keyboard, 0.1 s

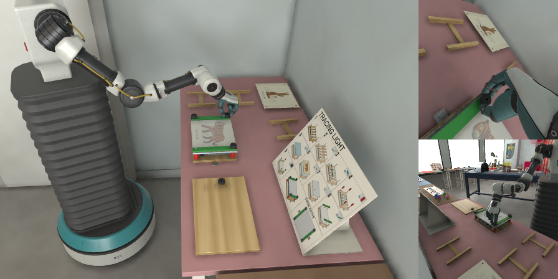R 85 828 1228, 0 100 0, 86 0 51, 18, tips 14 30 124, 24 63 125, 6 63 125, -10 40 64, -21 39 58. Base. Camera 906, 0 62 78, 100 -1 0

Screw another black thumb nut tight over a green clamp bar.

> f1 e2 x15 ring 0 0 -1
